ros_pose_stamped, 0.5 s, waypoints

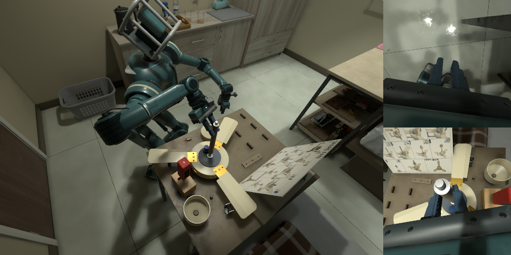R 386 -341 1051, 59 -35 -73, -51 -86 0, 22. L 461 171 677, 0 1 -100, 34 -94 -1, 18. Base. Camera 341 -801 1607, -7 64 -77, 99 15 4
right_pose: {position: {x: 0.3861, y: -0.3409, z: 1.0510}, orientation: {x: 0.897, y: -0.249, z: 0.353, w: 0.096}}
right_gripper: {position: 0.0221}
left_pose: {position: {x: 0.4611, y: 0.1709, z: 0.6774}, orientation: {x: -0.985, y: -0.171, z: -0.001, w: 0.004}}
left_gripper: {position: 0.0177}
base: {forward: 0.0000, left: 0.0000, turn_left: 0.000}

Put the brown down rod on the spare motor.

right_pose: {position: {x: 0.3862, y: -0.3408, z: 1.0387}, orientation: {x: 0.896, y: -0.249, z: 0.354, w: 0.096}}
right_gripper: {position: 0.0002}
left_pose: {position: {x: 0.4610, y: 0.1709, z: 0.6775}, orientation: {x: -0.985, y: -0.172, z: -0.002, w: 0.004}}
